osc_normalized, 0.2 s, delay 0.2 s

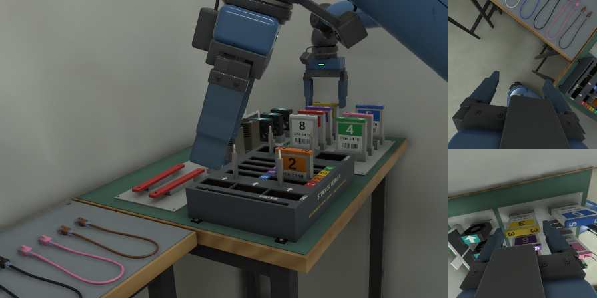R 620 -434 102, 0 -1 -100, -100 0 0, 84. L 423 369 237, 31 14 -94, 41 -91 0, 94. Base. Camera 181 714 352, 54 -79 -29, -83 -55 -7

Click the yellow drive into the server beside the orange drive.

[-0.001, 0.000, -0.019, 0.005, -0.001, -0.001, 0.07, 0.000, 0.000, 0.000, 0.000, 0.000, 0.000, -1.00, 0.000, 0.000, 0.000]
